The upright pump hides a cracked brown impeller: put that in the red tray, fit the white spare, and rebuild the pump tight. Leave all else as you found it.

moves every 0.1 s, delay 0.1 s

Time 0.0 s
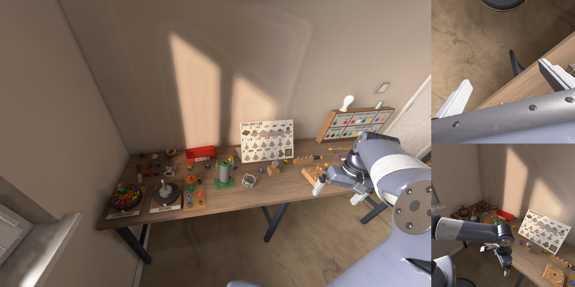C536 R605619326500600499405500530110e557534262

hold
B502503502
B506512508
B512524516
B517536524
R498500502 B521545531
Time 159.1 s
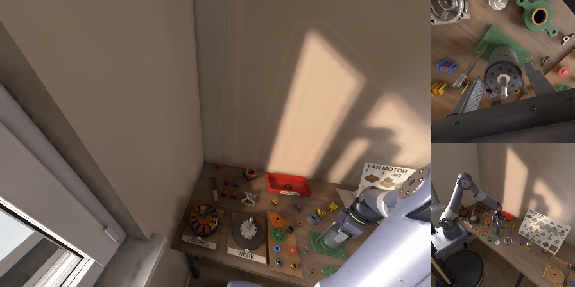C536 R625660314500600500425500434070e578543274

R500453499
R501456498
R502467494500498500460
R509481483500494500500
R516494471500489500500
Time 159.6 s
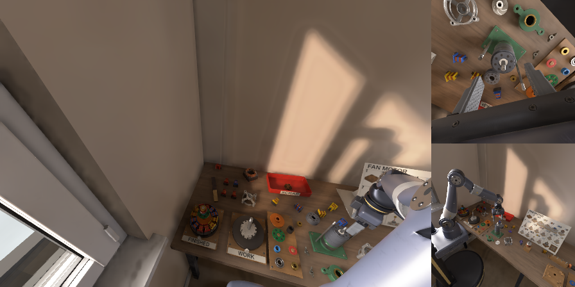C536 R627641311500600500427500431059e570538265

R523502460500484500500
R527508453500482500500
R524522456500484500500
R518537466499487500500
R511549481499492500500
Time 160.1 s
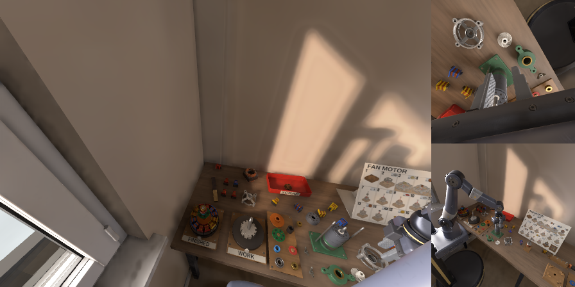C536 R639650290499600501450500414030e578540261

R505556492
R501557498
R500552500
R499539500
R499525500
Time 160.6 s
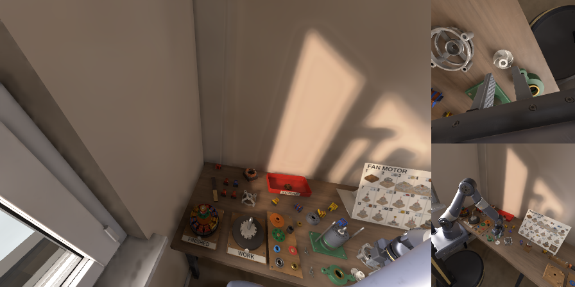C536 R640678287499600500452499412030e594550267

R500512500
hold
hold
hold
R499506500500499500500
R499513500
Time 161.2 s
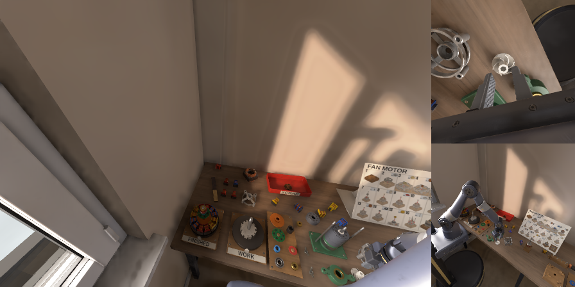C536 R640681288500600500452500412030e596552268

R499518500
R499518500
R499514500
R500508500500500499470
hold
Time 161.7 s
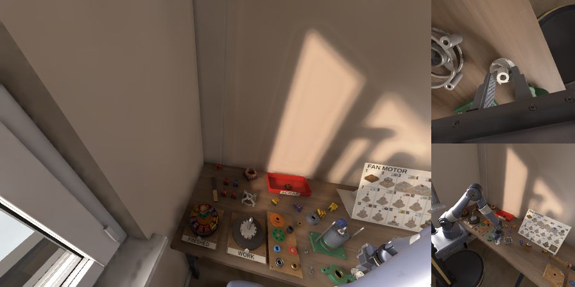C536 R640690288500600500453500412025e602557270

hold
hold
hold
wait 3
R499491500
R499480500
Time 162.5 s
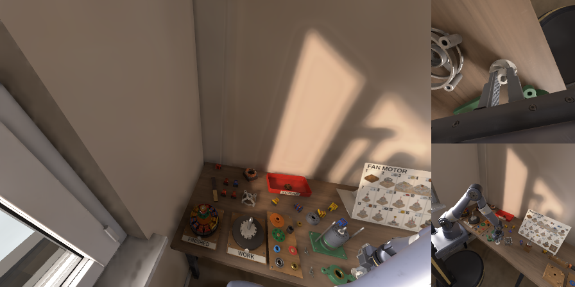C536 R640689288500600500453500412015e601557270

R499464499
R499452499
R498445501
R497443505500501501500
R491443515500504501500
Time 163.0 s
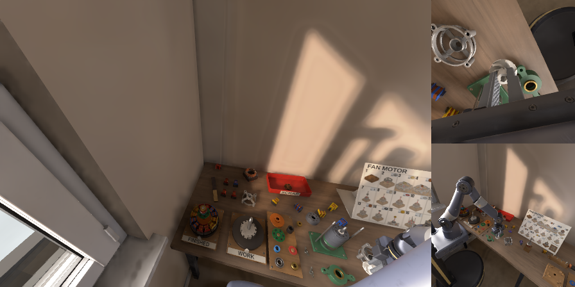C536 R639663289500600500452500412015e585544264

R484446527500508500500
R477456539500512500500
R473469547500514501500
R475484543500512501500
R481496533501509501500
